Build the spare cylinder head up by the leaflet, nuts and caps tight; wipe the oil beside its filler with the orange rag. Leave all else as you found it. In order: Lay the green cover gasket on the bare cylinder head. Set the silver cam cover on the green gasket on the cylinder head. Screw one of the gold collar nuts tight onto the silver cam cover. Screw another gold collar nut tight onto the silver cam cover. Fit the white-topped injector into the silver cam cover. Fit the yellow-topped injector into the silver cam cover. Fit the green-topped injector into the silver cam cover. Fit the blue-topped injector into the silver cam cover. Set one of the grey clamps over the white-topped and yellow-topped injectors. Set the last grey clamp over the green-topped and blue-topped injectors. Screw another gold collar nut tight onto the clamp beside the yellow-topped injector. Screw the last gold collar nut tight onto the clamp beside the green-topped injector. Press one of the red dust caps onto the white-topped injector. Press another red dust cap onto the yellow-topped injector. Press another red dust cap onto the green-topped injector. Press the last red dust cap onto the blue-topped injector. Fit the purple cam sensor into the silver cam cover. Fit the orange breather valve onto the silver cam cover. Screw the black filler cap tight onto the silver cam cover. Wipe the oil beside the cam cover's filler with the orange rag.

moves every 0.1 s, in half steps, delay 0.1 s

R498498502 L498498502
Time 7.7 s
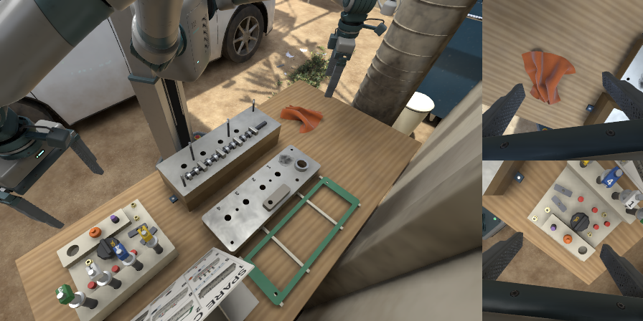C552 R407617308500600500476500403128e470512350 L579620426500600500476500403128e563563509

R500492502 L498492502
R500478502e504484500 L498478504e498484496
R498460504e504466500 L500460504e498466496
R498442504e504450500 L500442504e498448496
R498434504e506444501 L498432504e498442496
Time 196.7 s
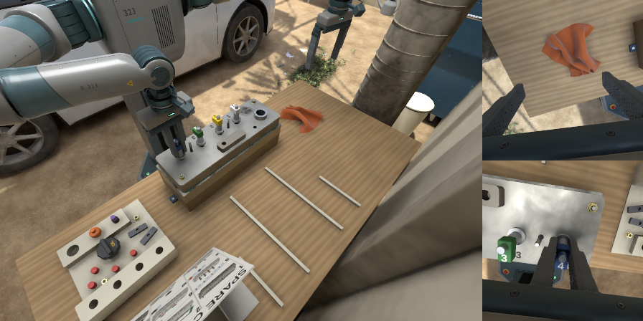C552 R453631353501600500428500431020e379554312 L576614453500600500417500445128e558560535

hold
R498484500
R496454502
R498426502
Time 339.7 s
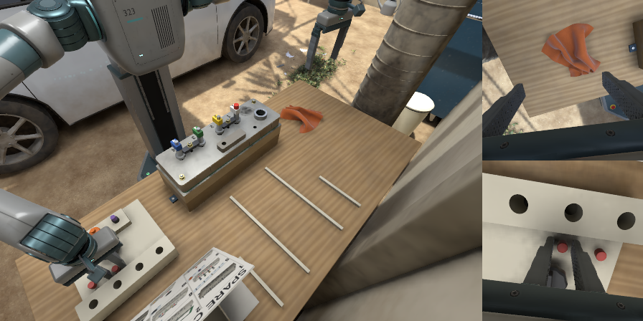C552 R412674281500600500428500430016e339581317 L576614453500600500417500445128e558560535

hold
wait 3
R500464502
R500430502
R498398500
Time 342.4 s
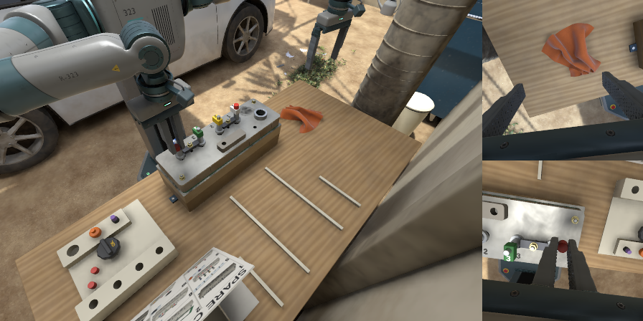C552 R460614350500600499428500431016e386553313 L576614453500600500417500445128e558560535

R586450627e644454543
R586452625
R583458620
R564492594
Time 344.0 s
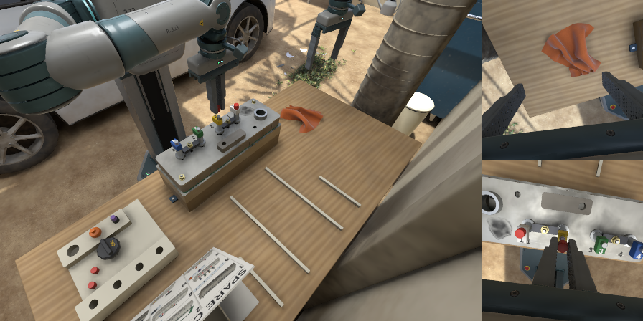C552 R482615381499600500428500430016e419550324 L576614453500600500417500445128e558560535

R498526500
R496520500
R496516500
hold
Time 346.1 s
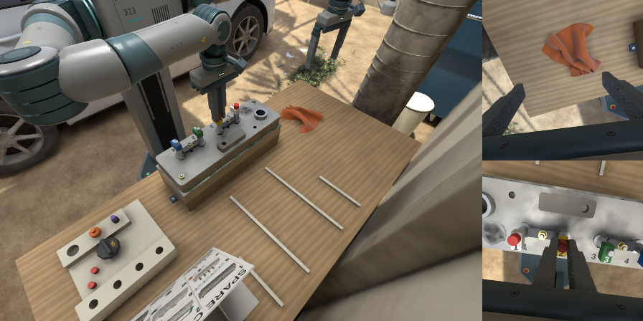C552 R482621381500600500428500431016e419554324 L576614453500600500417500445128e558560535

hold
R494510499
R494498499
R494496499
hold
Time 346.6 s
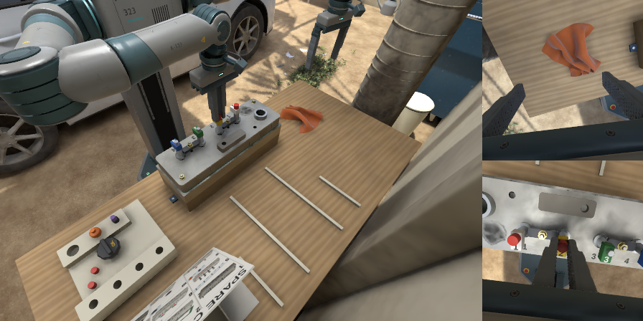C552 R482621381500600500428500430016e419554324 L576615453500600500417500445128e558560535

R494494499
hold
hold
R496498500500500500500
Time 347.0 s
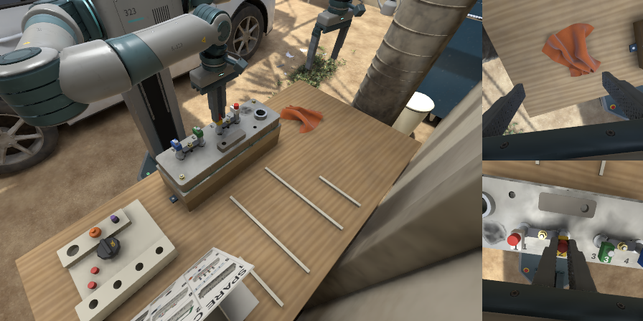C552 R482621381500600500428500430016e419554324 L576614453500600500417500445128e558560535

hold
hold
hold
R498498500500500500500
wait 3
R496498500500500500510
hold
hold
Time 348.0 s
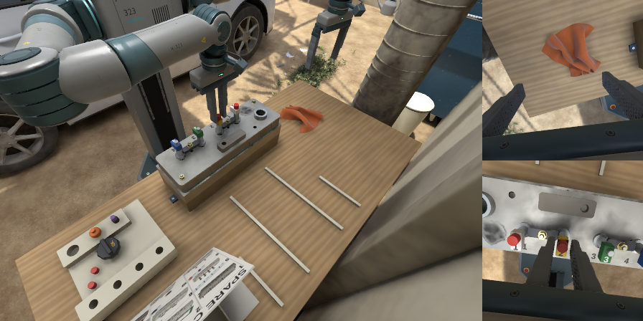C552 R482621381500600500428500431026e419554324 L576614453500600500417500445128e558560535

R496478502
R496448502
R503436506498476500500
R512450516498440500496
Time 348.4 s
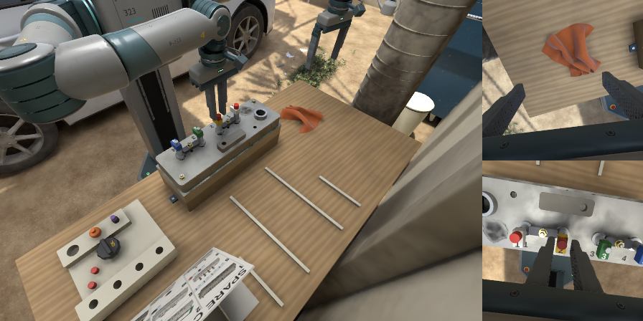C552 R482615381500600500430500429026e418551324 L576614453500600500417500445128e558560535

R522474523500404502500
R529492528500382500500
R527508527500382500500
R523524525500396500500
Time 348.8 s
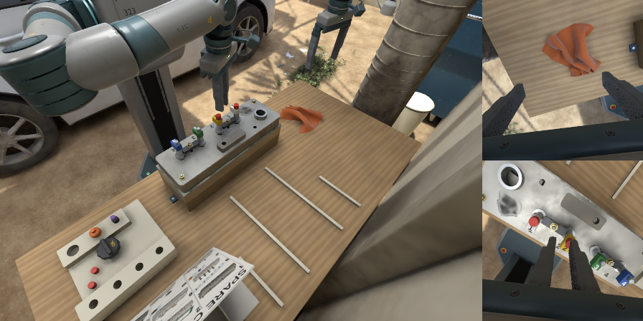C552 R486613385500600500480499402022e424552327 L576614453500600500417500445128e558560535

R514528518500424500500e529526513
hold
R502508504
hold
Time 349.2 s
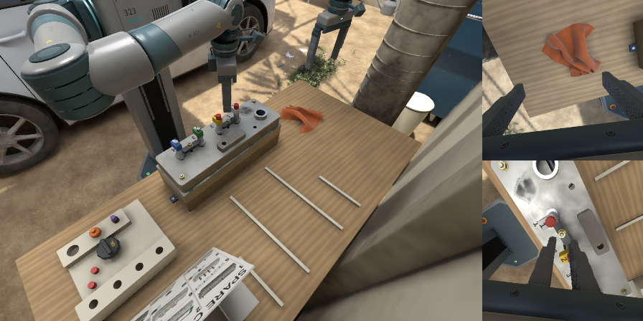C552 R488616387500600499513499401022e428555329 L576614453500600500417500445128e558560535

hold
hold
R498510502500512500500
R498522502500526500500
R498532502500536500500
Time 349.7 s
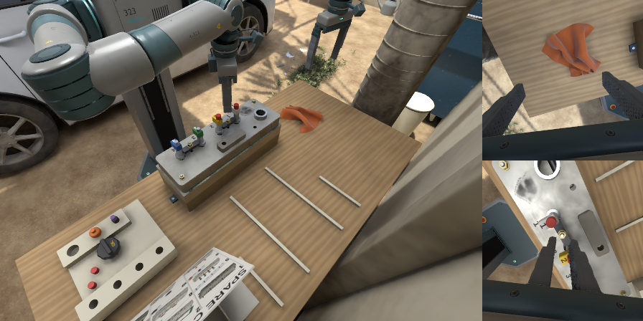C552 R488617387500600499510499401022e428556329 L576614453500600500417500445128e558560535

R498534502500540498500
R498534500500542498500
R498534500500540498500
R498534500500532498500
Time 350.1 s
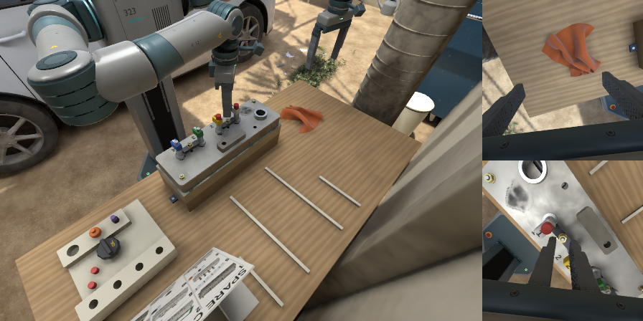C552 R488623387500600499488499401022e428559328 L576614453500600500417500445128e558560535

R498532502
R498530502500510500500
R498528500
hold
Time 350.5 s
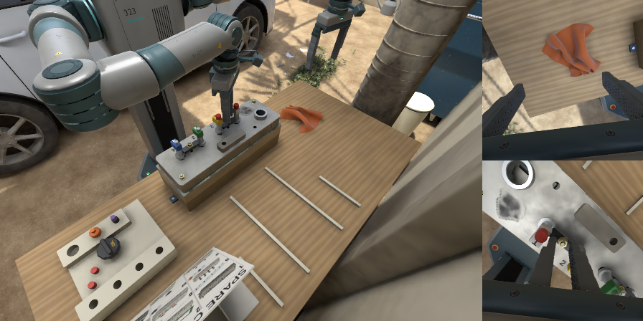C552 R489628387500600500476500403022e428562328 L576614453500600500417500445128e558560535

R496510500
hold
R496500502500500500478
R498498502
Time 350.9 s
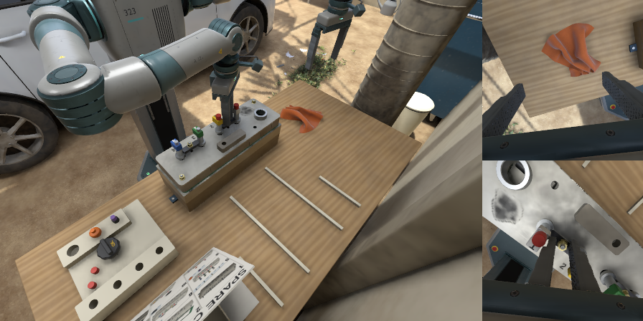C552 R489630387500600500476500403021e428563328 L576614453500600500417500445128e558560535

hold
hold
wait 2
R498498500500508500500
R498498500500516498500
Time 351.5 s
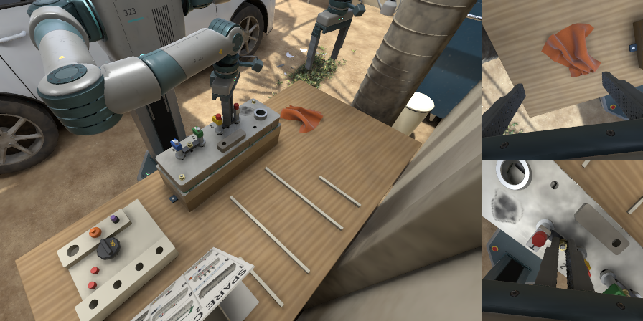C552 R489630387500600500475500403012e428563328 L576614453500600500417500445128e558560535

R498498500500524498500
R498498500500528498500
R498498502500530500500
R498498502500532500500
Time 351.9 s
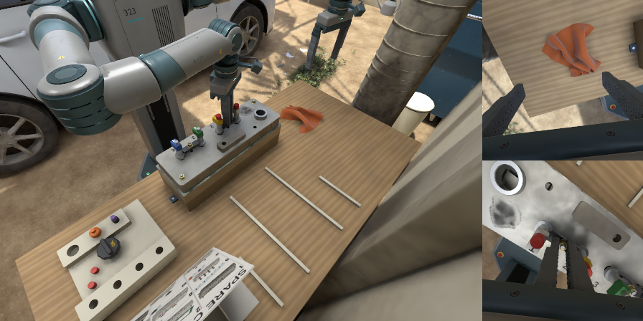C552 R489630387500600500463500407012e428563328 L576614453500600500417500445128e558560535

R498498502500532500500
R498498502500532500500
R496498502500532500500
R496498502500530500500
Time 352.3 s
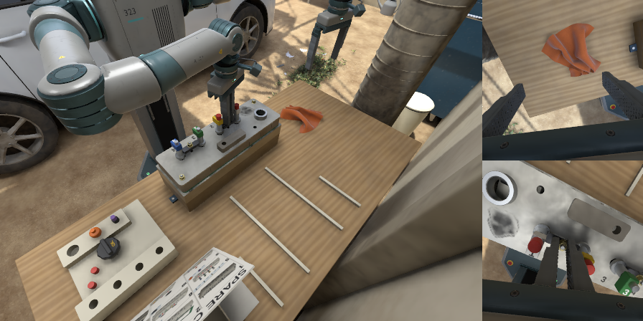C552 R489630387500600500448500415013e428563328 L576614453500600500417500445128e558560535

R496498502500530498500e496494498
R498498500500530498500
R498498500500532500500
R498498500500532500500
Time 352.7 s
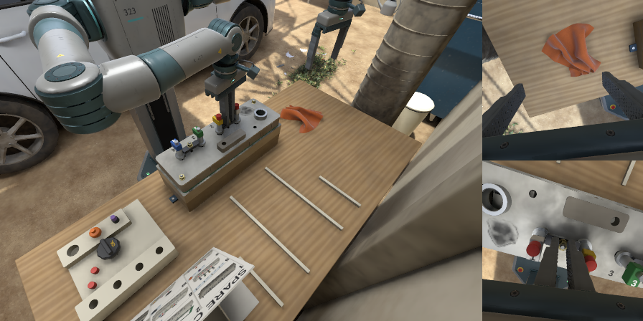C552 R489630387500600500435500424014e428562328 L576614453500600500417500445128e558560535

R498498500500532500500
R498498502500530500500
R496498502500530500500
R496498502500528500500
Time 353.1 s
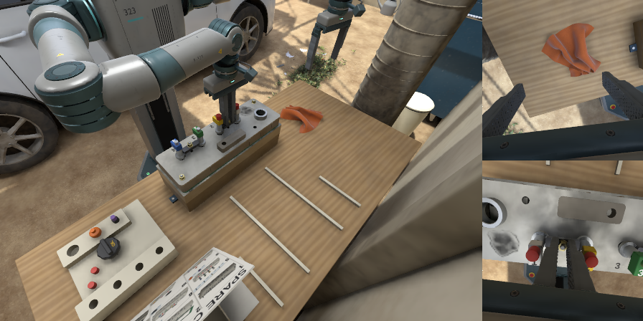C552 R489630387500600500423500436014e428562328 L576614453500600500417500445128e558560535

R496498502500520500500
hold
hold
R498498500
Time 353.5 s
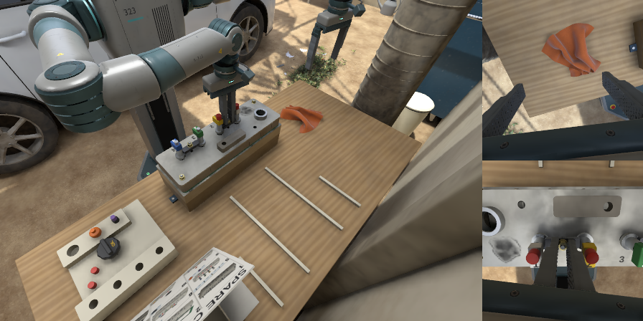C552 R489630387500600500418500443014e428562328 L576614453500600500417500445128e558560535

hold
hold
R498498500500502500510
R498498500500502500506
R498494500
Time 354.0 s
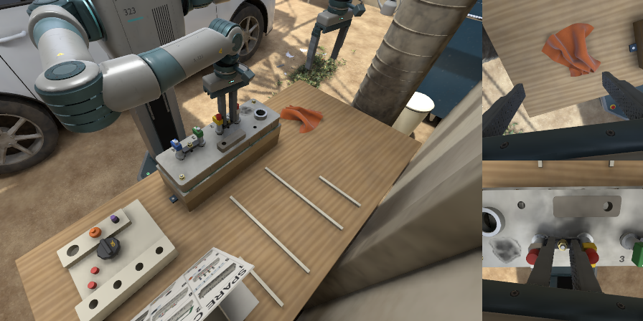C552 R489630387500600500418500443020e428562328 L576614453500600500417500445128e558560535

R496470500
R496440502
R496416502
R498402502
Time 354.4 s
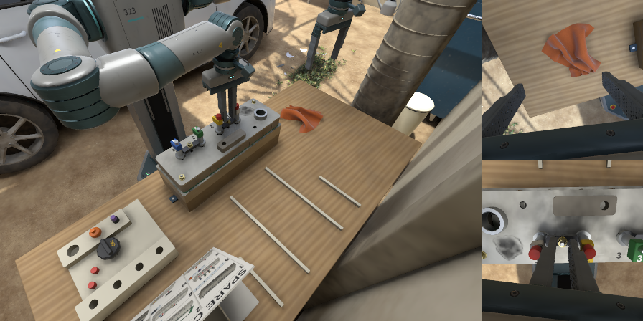C552 R489623387500600500417500444020e428558328 L576614453500600500417500445128e558560535

R498396500
R496392498
R487400488500498500500
R477418475
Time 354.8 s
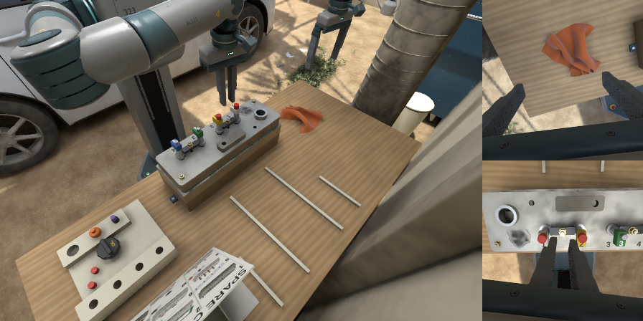C552 R488607387500600500418500443020e427548329 L576614453500600500417500445128e558560535

R452460444e439482471
R431500415500496500503e409510451
R412532391500496500500e382534438
R405546382500494500500e368548436
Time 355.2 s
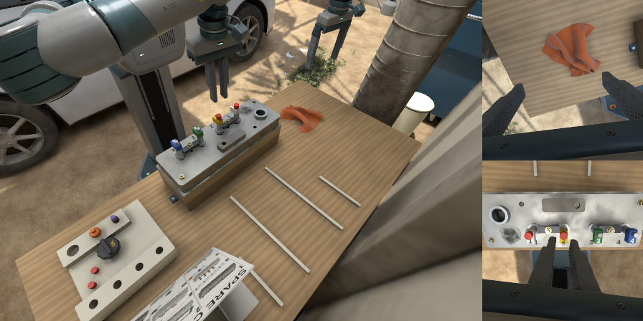C552 R480603376500600500419500442023e414547323 L576614453500600500417500445128e558560535

R403552380e366552444
R403552382500494500500e362552454
R403552382e363550464
R403552380500494500500e358550471
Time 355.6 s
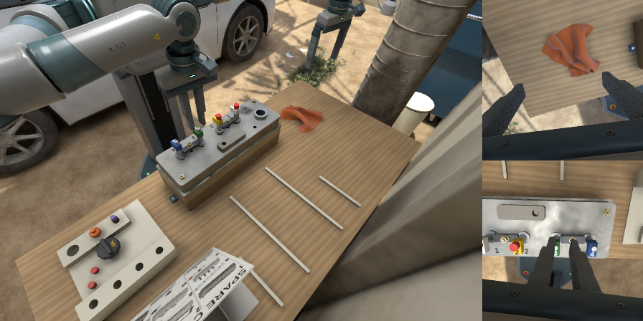C552 R465612356501600500420501439023e391555314 L576614453500600500417500445128e558560535

R401552380e363546482
R401552380500496502503e368540491
R401552380500496502500
R403552380498494500500
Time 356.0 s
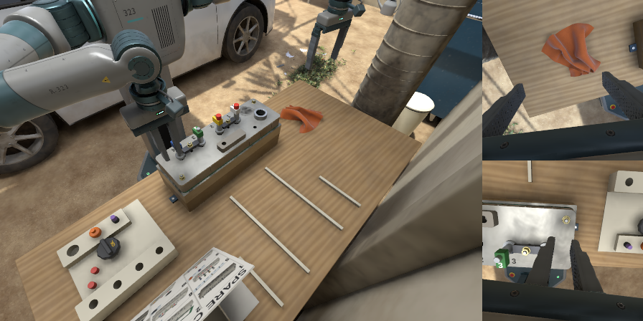C552 R449621336500600501422501437026e368562311 L576614453500600500417500445128e558561535

R403552380498494500500
R403552380
R403552380498496500500
R403552380498496500503e411520520
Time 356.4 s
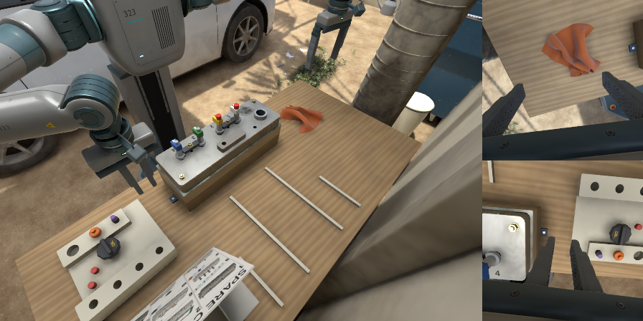C552 R434629316501600501424501435026e349568313 L576614453500600500417500445128e558561535

R403552378498494500500e423516521
R403552380e433514520
R403552380498494500500e441514519
R405552380
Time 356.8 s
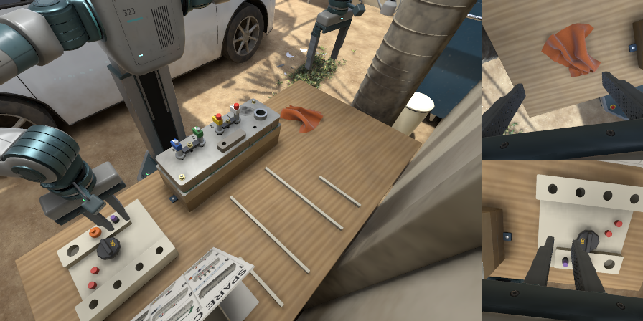C552 R419638296501600501426501433029e336571317 L576614453500600500417500445128e558560535

R407552380498494500500
R410556387
R423564404498496502500
R440576427
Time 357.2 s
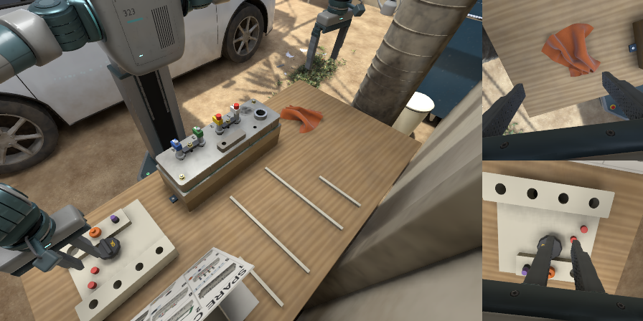C552 R405648277501600501428501431029e330573319 L576614453500600500417500445128e558560535

R465590456
R484594478498498500500
R495572493
R498540500
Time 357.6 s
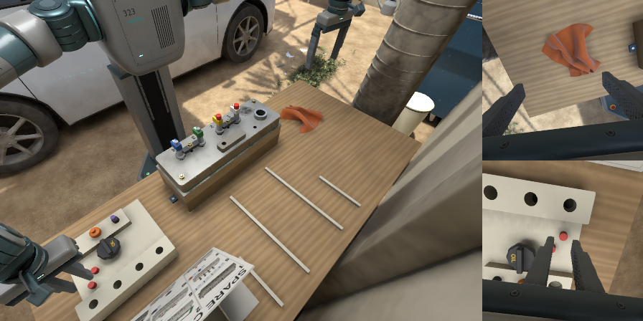C552 R400662271500600501428500430029e332578319 L576614453500600500417500445128e558560535

hold
hold
hold
hold
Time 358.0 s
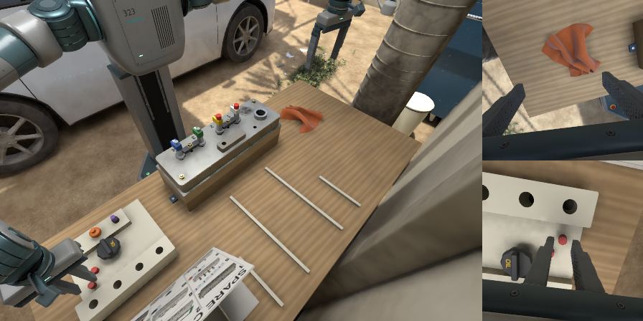C552 R400664271500600500428500430029e331579319 L576614453500600500417500445128e558560535

hold
hold
R502498502
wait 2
R498516504e511500495
R495534505500502500500
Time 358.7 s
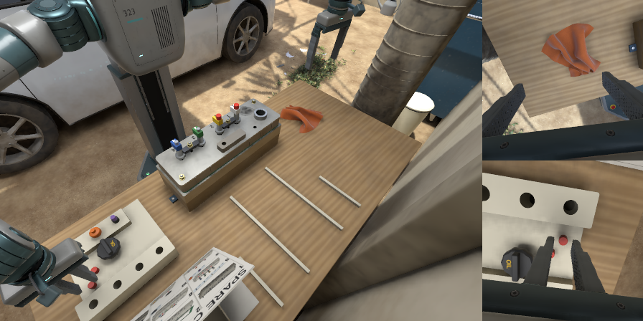C552 R400665271500600500428500430029e332579319 L576614453500600500417500445128e558560535

R495542505
R498538504
R500532502
R500526502
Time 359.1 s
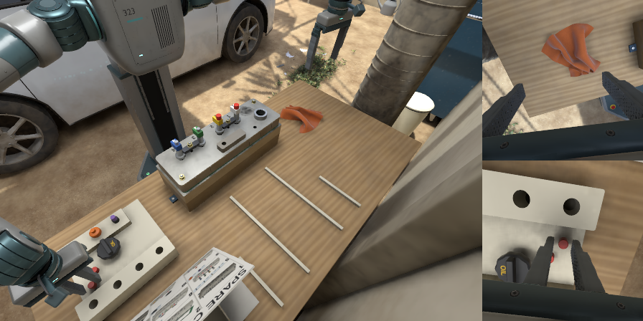C552 R400671272500600500428500431029e333581319 L576614453500600500417500445128e558560535

R500518502
hold
hold
R500498502500500500471
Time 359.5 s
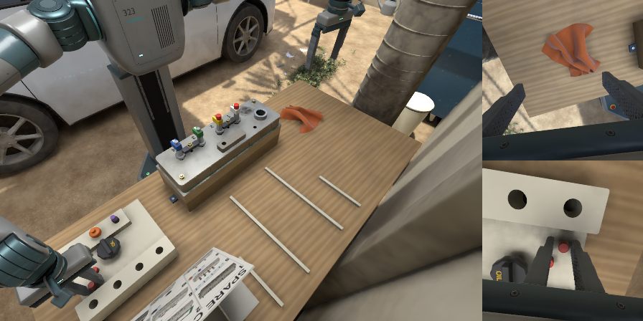C552 R400674272500600500428500431029e333581319 L576614453500600500417500445128e558560535

hold
hold
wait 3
R498462502
R500428502
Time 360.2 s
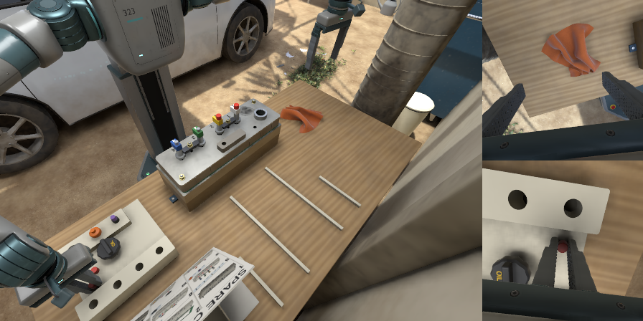C552 R400674272500600500428500431016e333581318 L576614453500600500417500445128e558560535

R505398509
R512390521
R532398550
R555408581e507468495
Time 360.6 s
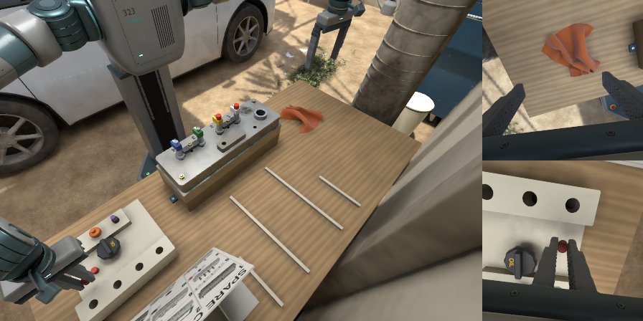C552 R401659273500600500428500431016e330576319 L576614453500600500417500445128e558560535

R576420606
R585424621
R588426625
R588428627
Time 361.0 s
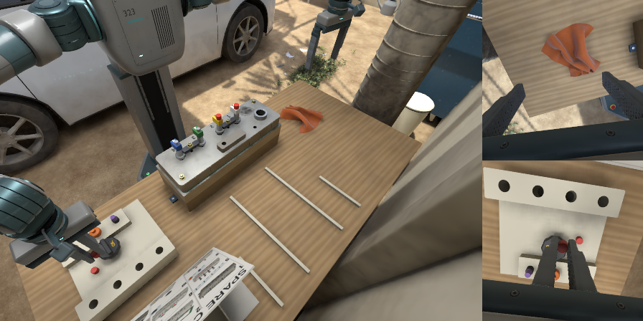C552 R413645290500600499428500431016e333572318 L576614453500600500417500445128e558560535

R588428627
R590428627
R590428627e589472476
R590430629e597464477
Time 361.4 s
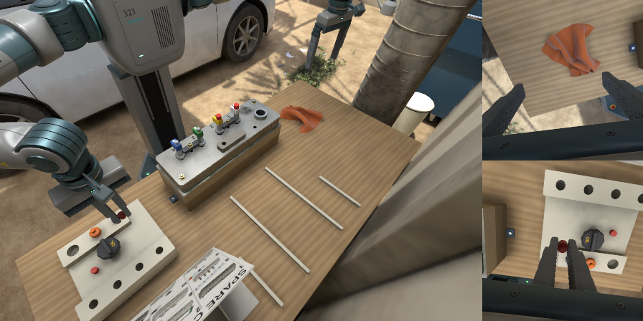C552 R427634310500600499428500431016e344569314 L576614453500600500417500445128e558560535

R588428627e607460480
R588430629
R588428627
R588428627500500500500
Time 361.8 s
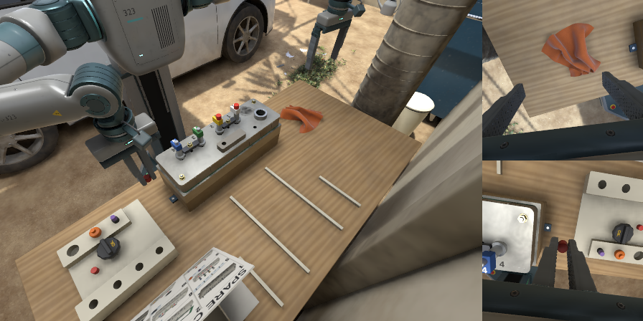C552 R442622331500600500428500431016e362563312 L576614453500600500417500445128e558560535

R588428625
R588430625
R588430625
R585438621e639444530
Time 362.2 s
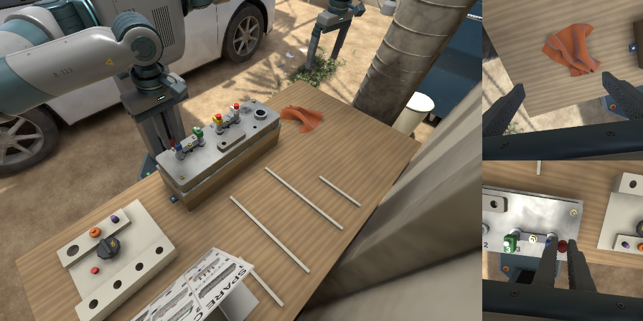C552 R457611351500600499428499431016e385555313 L576614453500600500417500445128e558560535

R565474596
R543514565
R520530535
hold
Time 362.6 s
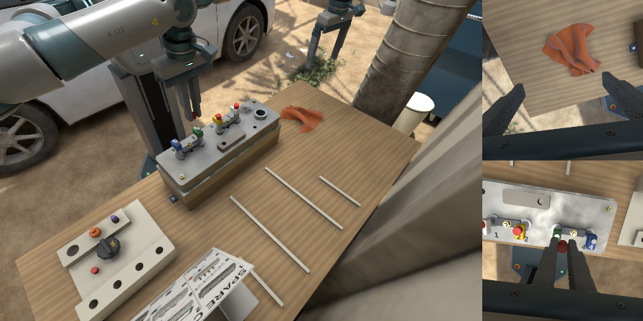C552 R467608367500600499428499431016e400551317 L576614453500600500417500445128e558560535

R500508504
hold
L498498502
hold
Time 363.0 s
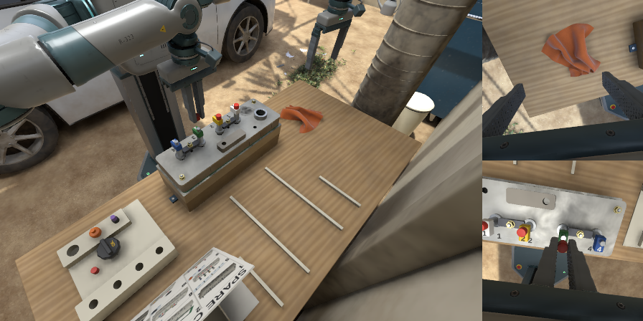C552 R468610367500600500428500431016e401552317 L576614453500600500417500445128e558560535

hold
R496498498
R495498495
hold
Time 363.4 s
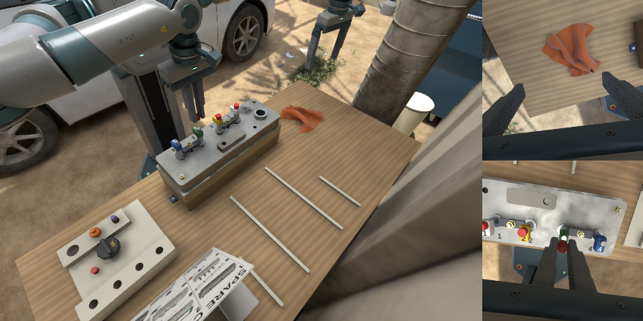C552 R468610367500600500428500431016e400552317 L576614453500600500417500445128e558560535

hold
R496500500
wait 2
R496516502
R494532501
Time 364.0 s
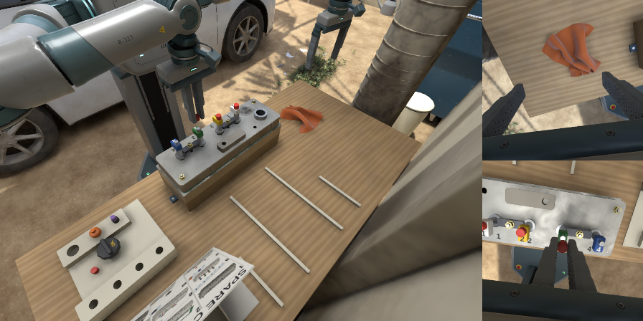C552 R468610367500600500428500431016e400552317 L576614453500600500417500445128e558560535

R494542501
R494542501502498500500
R496534500
R496526502
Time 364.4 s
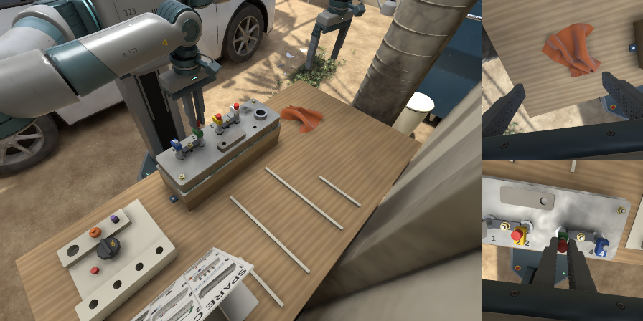C552 R467617367500600500428500430016e400557316 L576614453500600500417500445128e558560535

R498520500500500500500
R498518502
hold
hold
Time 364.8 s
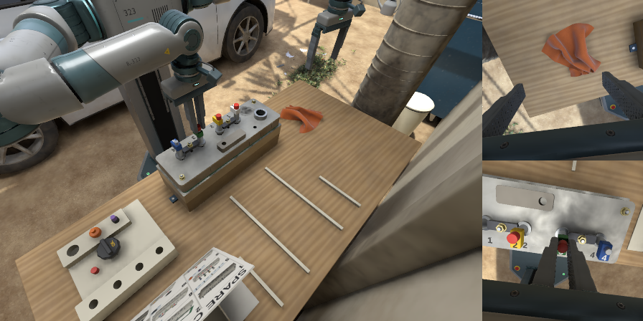C552 R467620367500600500428500430016e400559316 L576614453500600500417500445128e558560535

hold
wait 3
R496504500
R496508500
R496514500
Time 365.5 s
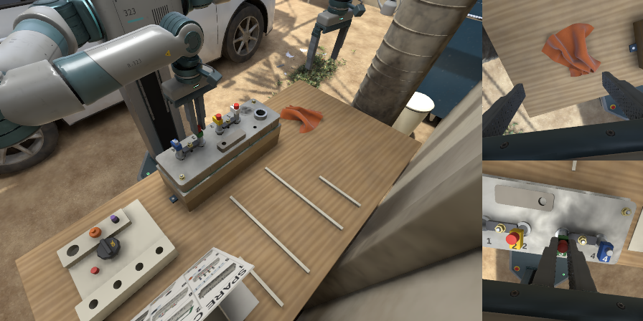C552 R467621367500600500428500430016e400559316 L576614453500600500417500445128e558560535

R496516500
R496522500
R496526500
hold
